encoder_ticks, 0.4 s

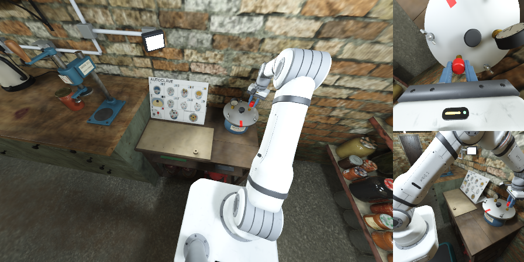R joints 5 44 80 0 56 22, 687 -57 200, -1 0 -100, 45 89 0, 27. Torso joints 478. Camera -5 164 789, 57 12 -82, 21 -98 0
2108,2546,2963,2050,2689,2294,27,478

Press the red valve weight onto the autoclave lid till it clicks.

2108,2551,2967,2049,2678,2296,0,478
